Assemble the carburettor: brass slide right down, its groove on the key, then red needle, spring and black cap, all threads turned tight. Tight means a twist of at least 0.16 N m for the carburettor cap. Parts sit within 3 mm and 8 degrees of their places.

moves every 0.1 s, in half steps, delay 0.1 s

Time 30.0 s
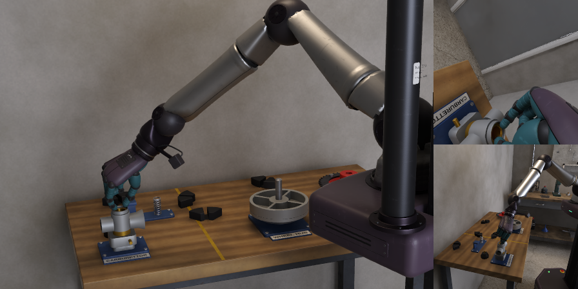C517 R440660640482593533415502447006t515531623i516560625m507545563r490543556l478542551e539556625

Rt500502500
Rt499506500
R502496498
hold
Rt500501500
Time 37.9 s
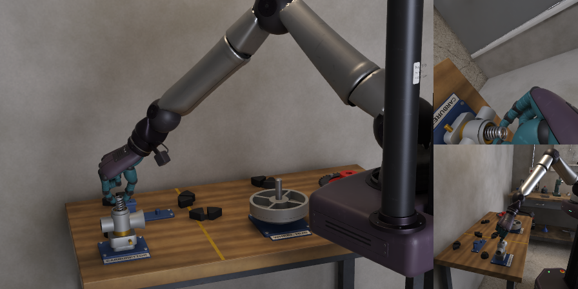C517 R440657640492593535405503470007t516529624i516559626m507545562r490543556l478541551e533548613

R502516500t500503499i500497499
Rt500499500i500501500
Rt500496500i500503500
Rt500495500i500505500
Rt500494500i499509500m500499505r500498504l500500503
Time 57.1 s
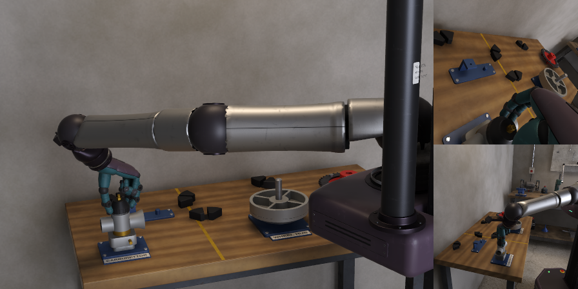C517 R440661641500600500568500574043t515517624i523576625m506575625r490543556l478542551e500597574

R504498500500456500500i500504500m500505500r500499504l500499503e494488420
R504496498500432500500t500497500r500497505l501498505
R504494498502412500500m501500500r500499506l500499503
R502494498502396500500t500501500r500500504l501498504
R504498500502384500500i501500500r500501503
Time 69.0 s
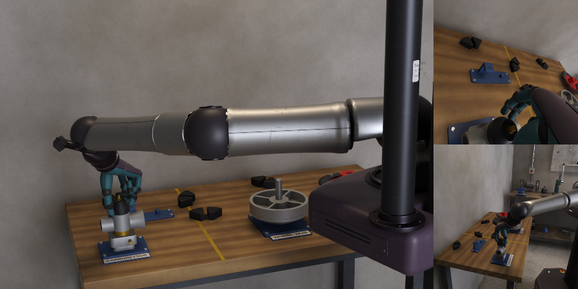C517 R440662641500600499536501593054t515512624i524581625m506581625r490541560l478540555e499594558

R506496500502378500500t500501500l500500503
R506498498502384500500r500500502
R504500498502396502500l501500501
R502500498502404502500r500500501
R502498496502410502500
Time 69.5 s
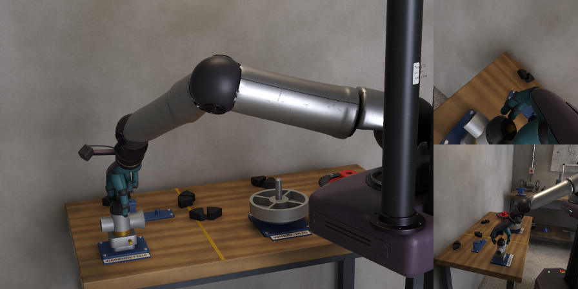C517 R440662641501600499452502588054t515512624i524581625m506581625r490540566l478539559e504569557

R500494496500412502500
R498490496500412504500
R496488498498410504500
R496486500498398504500
R498488500498382504500
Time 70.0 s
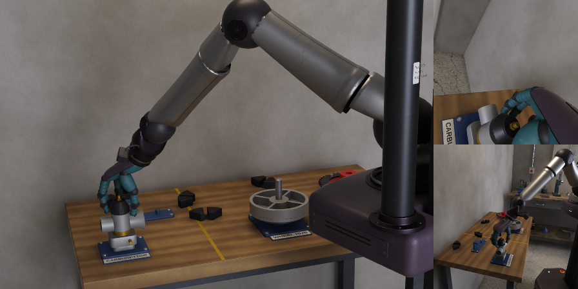C517 R440663641502600500408502540054t515512624i524581625m506581625r490540566l479539559e519550596

R500490502498370504500
R502492504498364504500t500502500i500498500m501498500
R504494504498370502500t500504500m500499500
R506496504498382500500t500510500i500495500m500496500r500501498l500500498
R508498504498396500500t500512499i500495500m500495500r500500497l500500497
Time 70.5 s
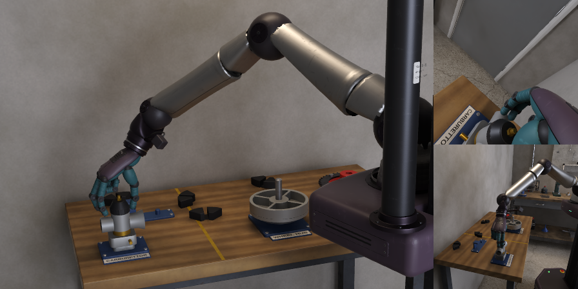C517 R439662640500600501413501451052t515513624i524580625m506580625r490540566l479539559e529565622

R508498502498428500500t500516498i499493500m500493499l501500497
Rt500516497i499494499r500500497l501501497
R504496498498486498500t500519496i499491498m500492498r500500497
R504498496498500498500i500490498m500492498l500500498
R502498496498528498500r500500497l500500498
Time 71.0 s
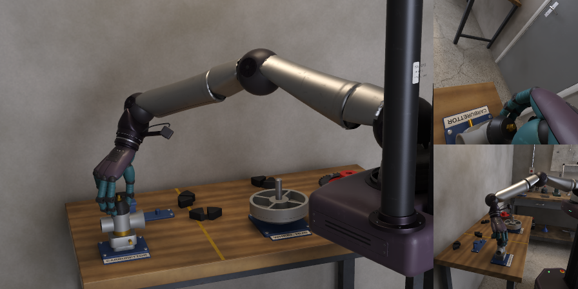C517 R440662641499600501446500416040t517520624i523575625m506575625r490540562l479540555e524582623

R502498498498562500500l500500498
R504498498500590500500t501519496i499492499r500501497l500501498e540392500
R504498498500612500500l500501498
R502498498500628500500
R502498498498638500500r499501499l500501499
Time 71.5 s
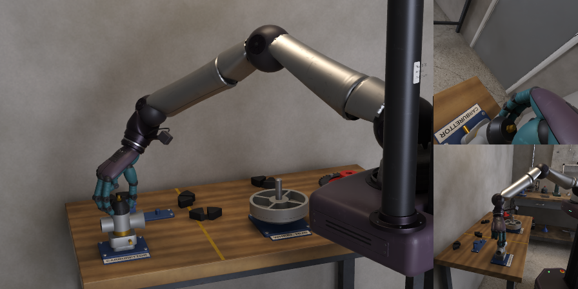C517 R440662641500600501415501447040t515519624i524574625m506573624r491541558l479540552e529567623

R504500498500638500500
R504500500500628502500
R504500500500614502500t504520496r500501499
R504500502500604502500
R504500502502598500500t506519496r500501499e405550286
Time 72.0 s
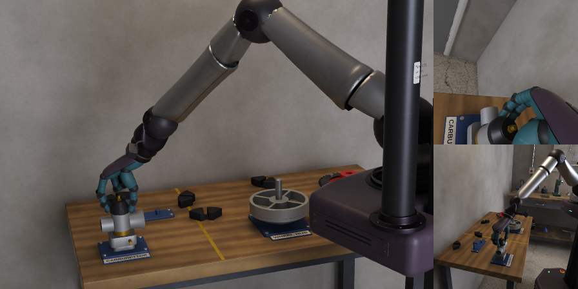C517 R440662641501600499407501537039t514520624i524574625m506574624r490542557l478541551e521550600

R502500502502596500500
R502498500502598500500
R500496500502606500500t501518496i498491498
R500496498504614500500
R500496498504624500500
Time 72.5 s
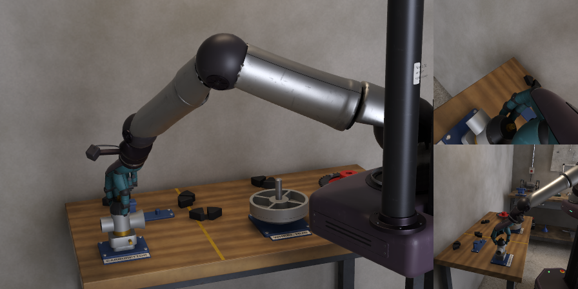C517 R440662641501600498455502589039t518520624i524575625m506574624r490542556l478541551e504567559

R500496500504632500500
R502498500504624500500
R504498500504608500500
R504498500502594498500
R506498500502574498500
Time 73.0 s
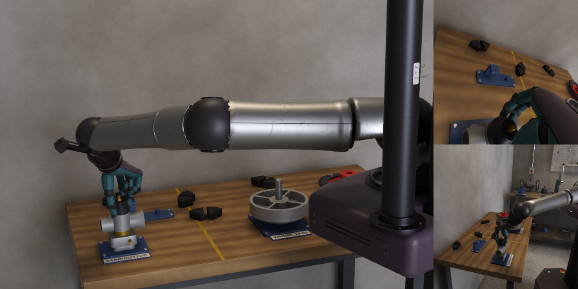C517 R440662641500600499540501592040t515519624i523574625m506574624r490542556l478541551e499592559

R506496500502548500500
R506496500502522500500
R506496500500508500500
hold
hold
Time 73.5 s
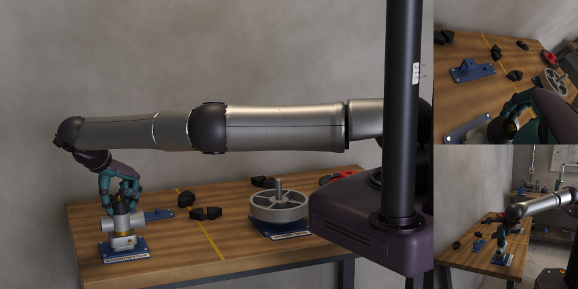C517 R440662641500600500567500574040t516519624i523574625m506574625r490542556l478541551e500597574

Rt503515497i499493499m500494499
Rt501506500i500497500m500498500
Rt500499500i500501500m500501500
R504498502500496500500t500497500i500503500m500503500
R502498500500474500500t500496500i500505500m500505500
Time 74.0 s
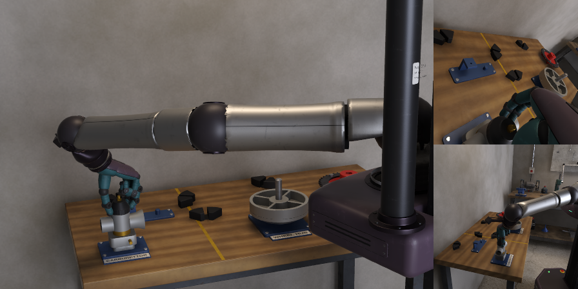C517 R440662641500600500568500574042t516518625i523575625m506574625r490542556l478541551e500597575

R504498500500448500500t500495500i500505500m500506500r500498503l500498502e497478406
R504498496500428500500t499495500r500498506l500498505
R504496498502408502500t499498500i500502500r500498506l501498505
R502496500502392502500r500500503l501500502
R504496500502382502500r500500502l501500502
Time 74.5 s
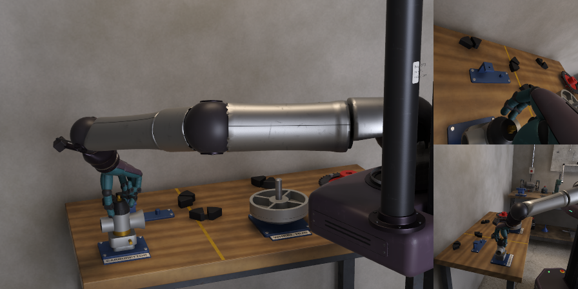C517 R440662641500600499536501593054t515511625i523580625m506581625r490540561l478539555e499592559

R504498498502380500500r500500502l500500502
R504500498502386500500
R504500500502392500500r500500502l500500502
R504498498502400502500r500500502
R502496498500406502500r500500502l500500502
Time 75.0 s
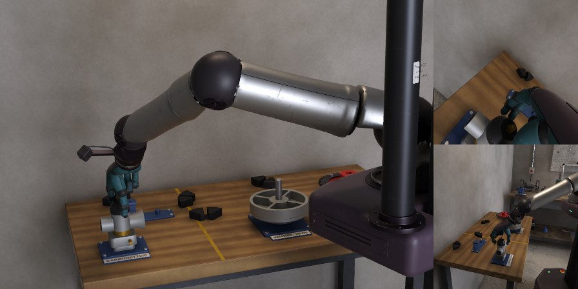C517 R440663641501600499454502589054t515512625i523581625m506581625r490540564l478539558e504567559

R500492496500410504500
R498490496500410504500
R496488498500404504500
R496486500498398504500e593520684
R498488502498390504500e580552660
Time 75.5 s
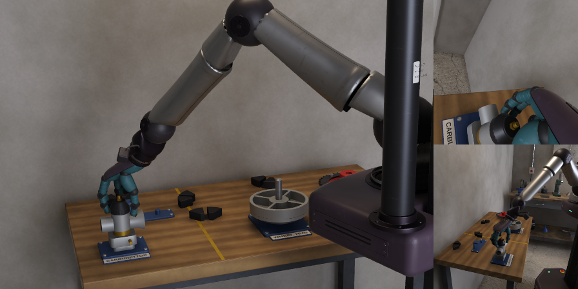C517 R440663640502600500408502539054t515512625i523581625m506581625r490540566l478539560e521550599

R500490502498382504500
R502492504498378504500
R504494504498376502500t500503500i500498500m500498500
R506496504496384500500t500506499i500497500r500500499l501500499
R506498504498394500500t500502500i500498500r499500500l501500500
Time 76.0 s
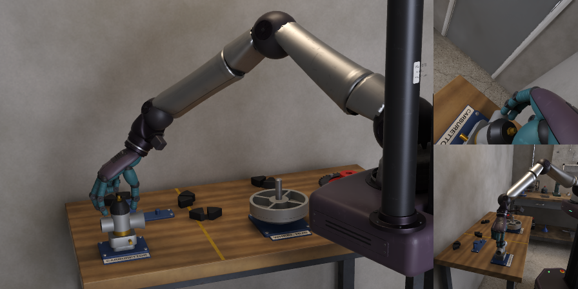C517 R439662640500600501410501456053t515512625i523581625m506581625r490540566l478539560e532564624

R506498502498412500500t500505500i500498500m500498500r500500499l500500499
R506498500498444500500t501512499i500495500m500495500r500500497l500500498
Rt501521496i499490499m500490498l501500497
Rt501522495i499490498m500490497r500500497
R504500496500508498500t501523495i499488498m500490498r500500497l501501497
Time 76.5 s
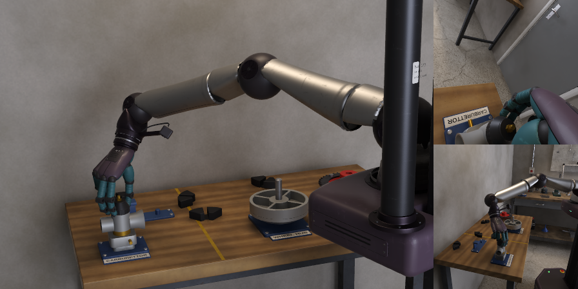C517 R440662641499600500448500414041t516519624i523575625m506575625r490540563l479539558e524584624

R504500496500536498500m500490498
R504498498500564500500r500500497l500500498
R504498498500590500500r500501497l500500498
R502498498500608500500t502524494l500500498
R502500498500620500500e520390465
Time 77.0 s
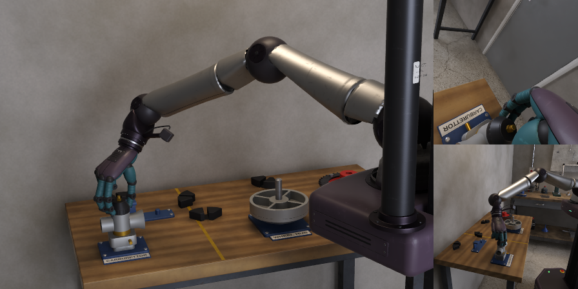C517 R440662641500600500426500433040t515519624i524574625m506574625r490540559l479540554e530573626

R502500498500626502500m500492498r500501498l500501498
R504500500500624502500
R504502500500618500500
R504502500500610500500t505524494i499491498r499501499l500501499
R504502500502604500500
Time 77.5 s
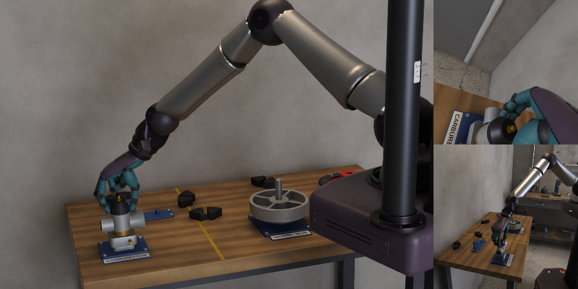C517 R440662641501600500401501514040t513519624i524573625m506574625r490542557l478541552e528552612

R504500500502598500500e401522293
R502500502502596500500
R502500502502596500500t504522495i499489498m500490497r500501499
R502498502502598500500
R500498500502606500500
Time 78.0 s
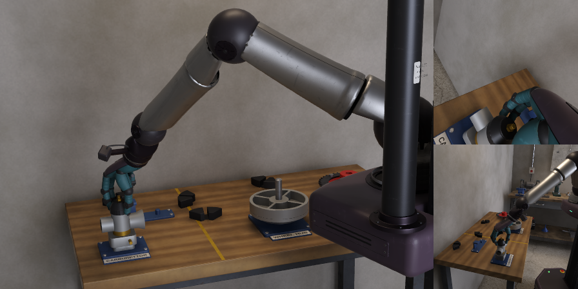C517 R440662641500600499436501577040t516520624i524574625m506574624r490542556l478542551e509557571

R500498500502616500500
R500498498504622500500
R502498500504626498500
R504498500504616498500
R506498500502602498500t508523494
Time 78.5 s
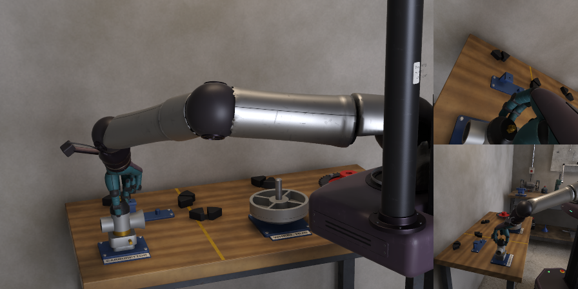C517 R440662641499600499513502599039t512519624i524573625m506574624r490543556l478542551e500585554

R506498500502590498500
R508498500500568498500t511523495m499490498
R510498499500540498500
Rt515523495i497491498m499488497
hold
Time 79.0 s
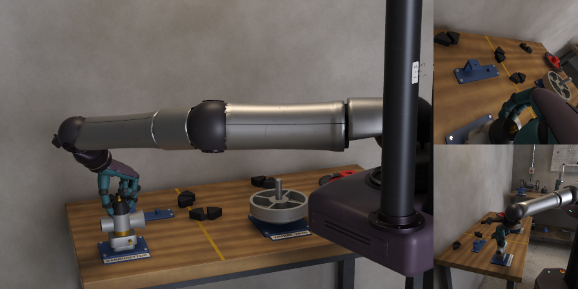C517 R439662641500600500565500576039t513520624i525572625m507575625r490543556l478542551e500596574

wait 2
Rt504515497i498494499m499493498
Rt501504500i500499500m500498500
Rt500499500i500502500m500502500
Rt500497500i500504500m500504500
Rt500494500i500507500m500507500r500499501l500500501
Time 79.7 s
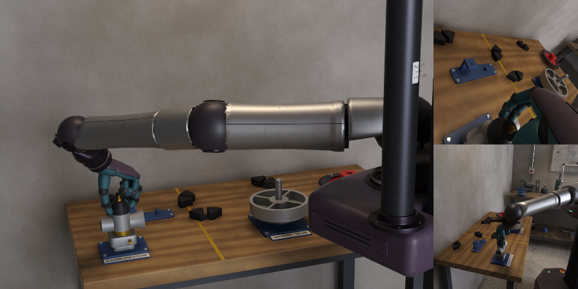C517 R440662641500600500567500574042t516517625i525573625m506575625r490543556l478542551e500597575

Rt499493499i500508500r500498504l500499504
Ri499505500r500497505l500499503
Rt499498500r500499506l501498505
R504492498t499494500i499507500m500507500l501500503
R504476498t499492500i500510500m500510500r500500502l500500503
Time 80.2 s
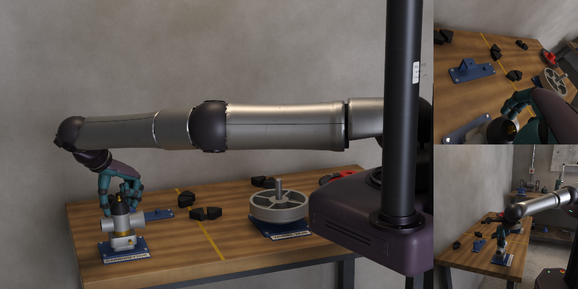C517 R440662641500600500568500574057t516510624i524582625m507582625r490540561l478540554e500597576

R506454498t500494500i500507500m500507500r500500502l500500502
R510428496t500486500i500514500m500515500r500500502
R518414493500494500500t500484499i500516499m500516500r500500502
R529410487500480500500i500513499r500500502l501500501e502434416
R541418480500468500500
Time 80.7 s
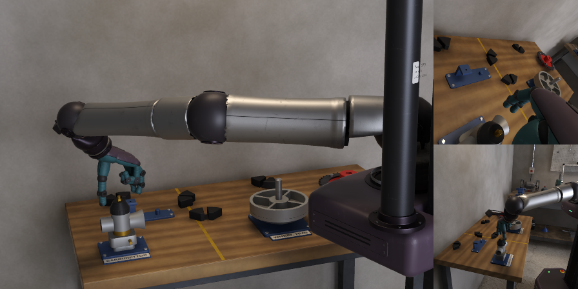C517 R441652641500600500567500574092t515494624i524601625m507600625r490540564l478540558e500590572

R549424474500460500500
R551432475502462500500l500499501
R543448480502468500500
R531466486502478500500
R518482493
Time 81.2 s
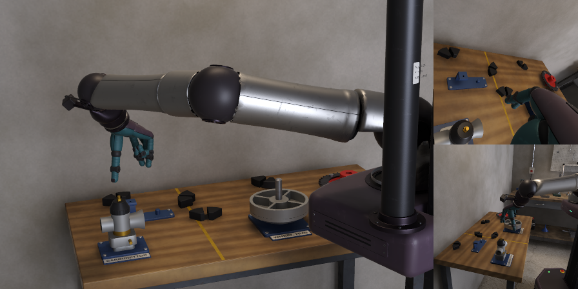C517 R449637636500600500546500589096t515488623i524606624m507606625r490540566l478539559e503574549

hold
hold
hold
hold
hold
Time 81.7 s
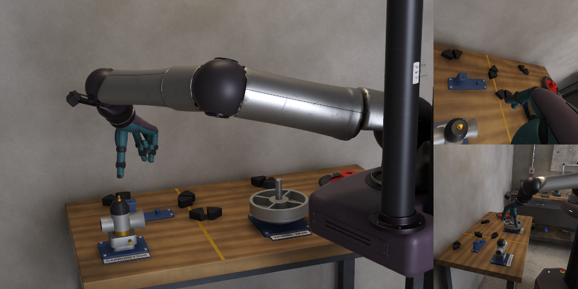C517 R451635635500600500542500591096t515488623i524606624m507606625r490540566l478539560e504572546

hold
hold
hold
hold
